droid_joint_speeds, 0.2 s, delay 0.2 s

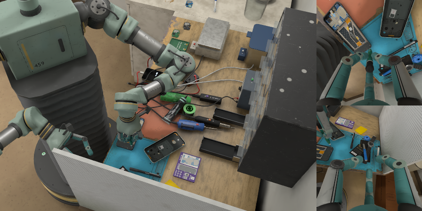R joints 78 31 -126 142 15 -94 -131, 411 -30 141, 71 50 -50, 49 -86 -15, 36, tips 0 -26 146, 23 13 147, -22 12 146. L joints 59 39 -72 124 112 -125 -19, 386 162 95, 0 0 -100, 79 62 0, 7, tips 0 14 146, 10 -5 147, -8 -3 146. Torso joints 377. Base. Camera 1015 -79 1259, -50 29 -82, 48 87 1

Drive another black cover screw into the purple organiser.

[0.00, 0.00, 0.00, 0.00, 0.00, 0.01, 0.00, 0.75, 0.000, 0.000, 0.000, 0.000, 0.000, 0.000, 0.000, 0.000, 0.000, 0.10, 0.01, -0.14, -0.02, -0.07, 0.16, 0.94, 0.88, 0.000, 0.000, 0.000, 0.000, 0.000, 0.000, 0.000, 0.000, 0.000, 0.000, 0.000, 0.000, 0.00]
